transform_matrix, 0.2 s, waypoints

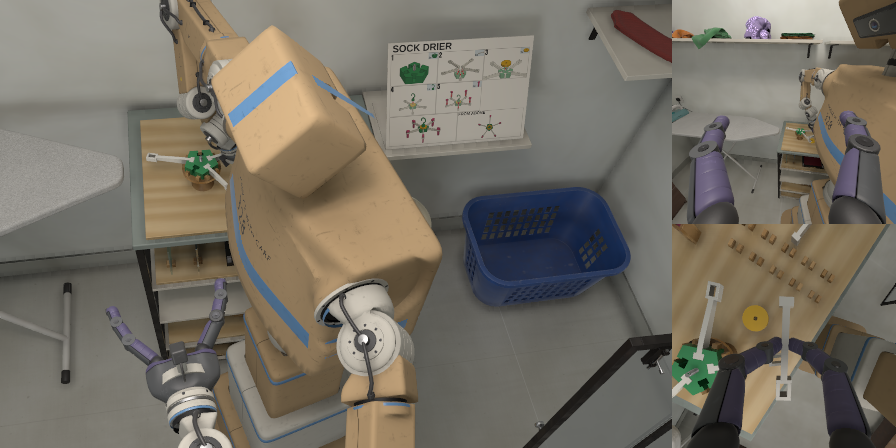R -54 -430 149, -31 -8 -95, -26 97 0, 2, tips 0 -8 145, 0 10 146. L 275 127 672, -12 -99 -7, -99 12 6, 126, tips 0 75 146, 0 -74 147. Base. Camera 343 622 1567, -31 -48 -82, -90 42 9
right matrix: -0.915 -0.257 -0.311 -0.054 -0.244 0.966 -0.080 -0.430 0.321 0.002 -0.947 0.149; gripper: 0.002; thumb: 0.000 -0.008 0.145; index: 0.000 0.010 0.146
left matrix: 0.050 -0.992 -0.119 0.275 -0.076 0.115 -0.990 0.127 0.996 0.058 -0.070 0.672; gripper: 0.126; thumb: 0.000 0.075 0.146; index: 0.000 -0.074 0.147
base: 0.000 0.000 0.000

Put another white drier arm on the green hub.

right matrix: -0.865 -0.405 -0.296 -0.005 -0.381 0.914 -0.140 -0.453 0.327 -0.008 -0.945 0.151; gripper: 0.000; thumb: 0.000 0.006 0.138; index: 0.000 -0.012 0.135
left matrix: 0.049 -0.992 -0.119 0.275 -0.076 0.116 -0.990 0.127 0.996 0.058 -0.069 0.671
